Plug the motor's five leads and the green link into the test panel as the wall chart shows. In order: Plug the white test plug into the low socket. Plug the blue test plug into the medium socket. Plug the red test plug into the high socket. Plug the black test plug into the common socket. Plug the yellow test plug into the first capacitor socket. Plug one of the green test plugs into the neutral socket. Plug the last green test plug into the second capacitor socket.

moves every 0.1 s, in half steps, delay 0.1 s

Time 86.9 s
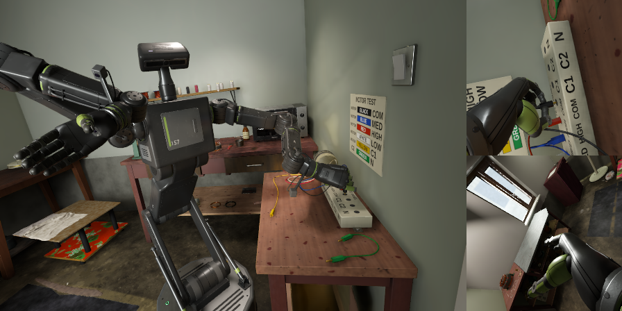C516 R422512346525513404406527479096t515488623i521606624m504606625r487607622l472604602e369470390 L591598439569556546443502582001t518465606i519443608m507455563r490457557l478458552e554544508

L499510502t502481489i504519487r500500499l500500499
Lm500500499
L498506503
hold
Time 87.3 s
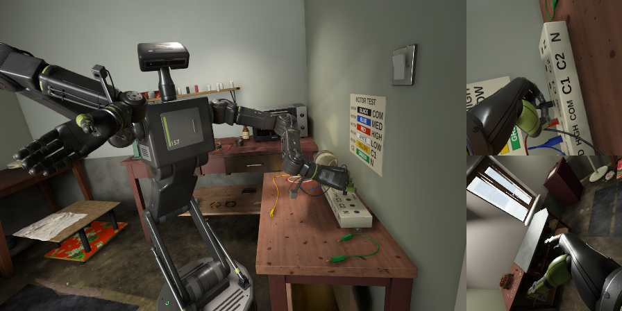C516 R422512346525513404406527479096t515488623i521606624m504606625r487607622l472604602e369470390 L591600439569556546443502582000t518464606i518443608m507455563r490457556l478458551e554545508

hold
hold
Le501494498
L498506503
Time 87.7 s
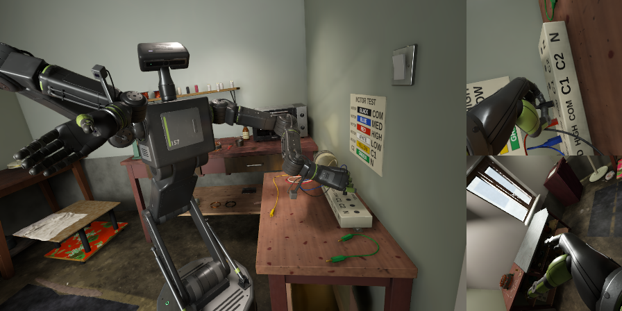C516 R422512346525513404406527479096t515488623i521606624m504606625r487607622l472604602e369470390 L591600439569556546443502582000t518464606i518443608m507455563r490457556l478458551e554545508

L498508503
L498510503
L499512504
L499514504
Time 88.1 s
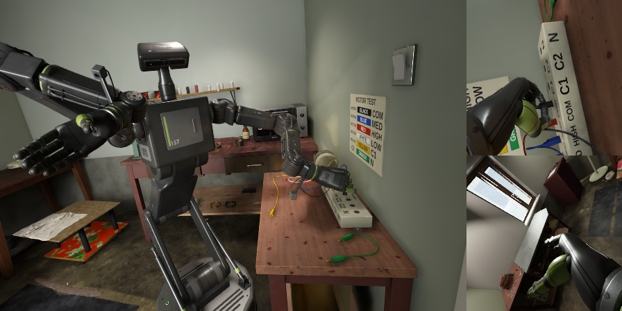C516 R422512346525513404406528479096t515488623i521606624m504606625r487607622l472604602e369470390 L591600439569556546443502582000t517464606i518443608m507455563r490457556l478458551e554545507

L499518504
L499520504
hold
L499518504
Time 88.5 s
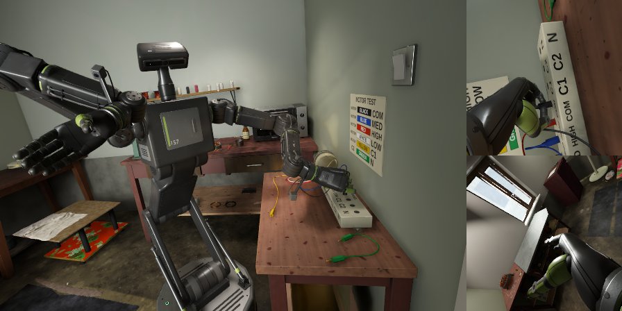C516 R422512347525513404406528479096t515488623i521606624m504606625r487607622l472604602e369470390 L591601439569556546443503582000t516464605i518443609m507455563r490457556l478458551e554545507

hold
hold
L499512504
L499506504
L499500504
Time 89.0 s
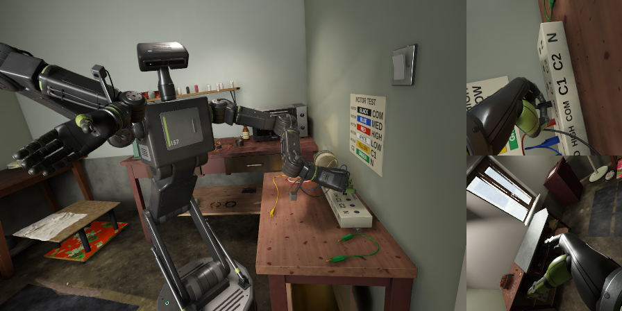C516 R422512347525513404406528479096t515488623i521606624m504606625r487607622l472604602e369470390 L591601439569556546443503582000t515464605i518443609m507455563r490457556l478458551e554545507

L501496503
L501494503
L499492504
hold
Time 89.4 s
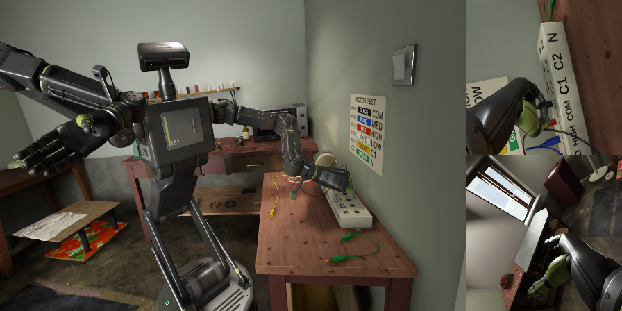C516 R422512346525513404406527479096t515488623i521606624m504606625r487607622l472604602e369470390 L591601439569556546443502582000t517464605i518443609m507455563r490457556l478458551e554545508

L499494502
hold
hold
L499496502t502484491i504517488m500500501l500500501
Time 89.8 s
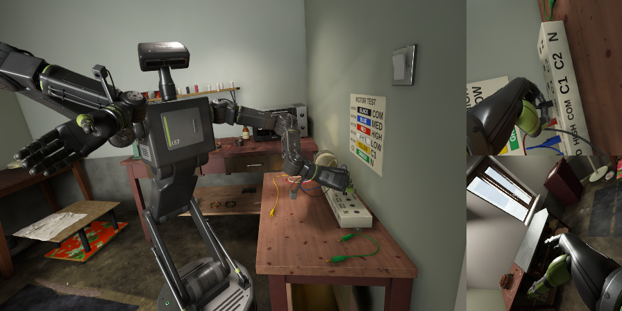C516 R422512346525513404406527479096t515488623i521606624m504606625r487607622l472604602e369470390 L591600440569556546443502582000t517464606i518443609m507455563r490457556l478458551e554545508

Lt501493497i502507494m500501505r500502503l501501503
L499498502t501503501i500496498m500502508r500501505l501502507
L496496499t500507501i499491499m500500507r500502506l500502505
L489494495t500508501i498491500m499500506l500501503
L478490490499500502500t500507501m499500505r500500502l500500502
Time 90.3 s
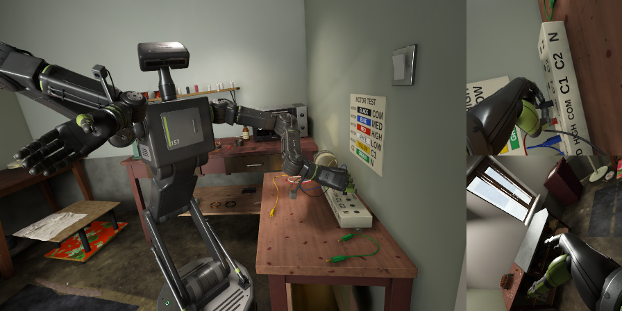C516 R422512346525513404406527479096t515488623i521606624m504606625r487607622l472604602e369470390 L591600439569556547443502582006t518468606i518437607m507456570r490459562l478460557e554545508

L454484486495498504500t500502500i500498500r500500502
L431480485487496508500r500500502l500500502
L416482490475490519500i500501500r500500502e499502494
L412484499464486529500r500500502
